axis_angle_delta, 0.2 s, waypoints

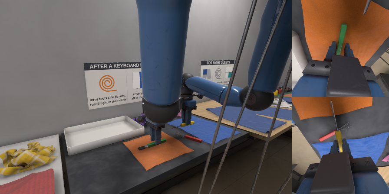R 446 -204 86, 0 0 -100, 100 -1 0, 16. L 461 -11 28, 0 0 -100, -100 0 0, 30. Base. Camera -127 381 388, 84 -50 -20, -51 -86 -4

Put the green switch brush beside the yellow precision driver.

right position: 0.0 0.0 0.0; rotation: -0.02 -1.00 0.02 0.7; gripper: 1.3
left position: 0.6 2.6 3.4; rotation: -0.80 -0.60 -0.09 0.2
base: 0.0 0.0 0.0
